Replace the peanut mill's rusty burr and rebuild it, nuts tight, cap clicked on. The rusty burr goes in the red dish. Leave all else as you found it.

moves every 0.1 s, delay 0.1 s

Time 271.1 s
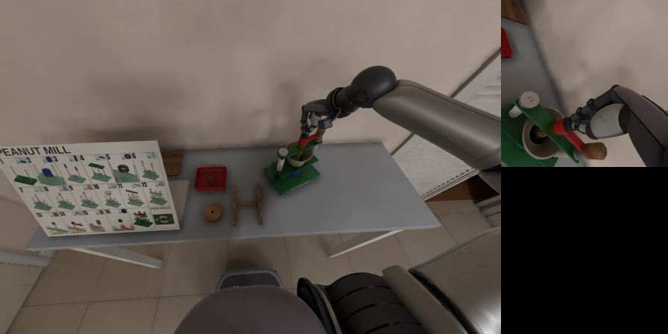C554 R542583345500600502453498588000t512533604i519540605m505539604r492534551e600547267 E496554

R500492501
R499492500i499498499m500499499
Rt501508497i499497499m500498498r500500499
Rt501510497m499497498r500501499
Rt501510496i499495498m499496498r500501498
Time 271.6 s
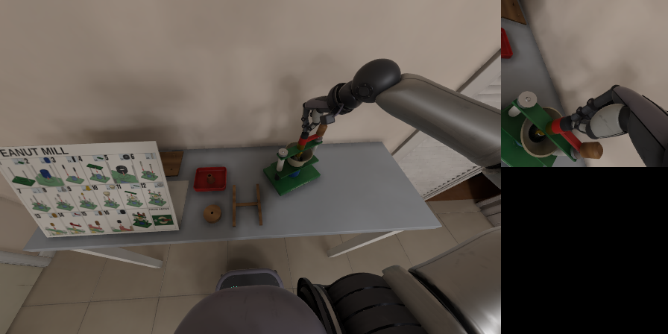C554 R542581344500600500454500589000t513535604i519541605m506540605r492534551e599546266 E496554

Rt501511496
Rt501511495i498494497m500495497r500500498
R499495499t501509497i499497499m500497498
R500485497t500494501i502510502m501511502r500499502
R502474493t500472502i502528502m502530502r500499505
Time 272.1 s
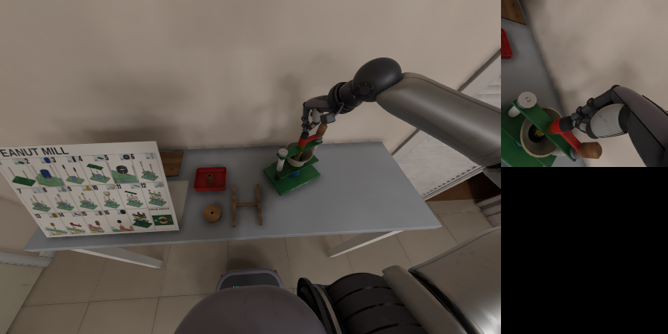C554 R542580344500600500454500589000t513536604i520542605m505541605r492535548e599546266 E496554

R505463484t500462501i500536500m501533501e503499491
R510459474i501531499m499530499r500500505
R514460464i499520496r500500503
R516467460e514518481
R515476463i499504497m500502499e513521485
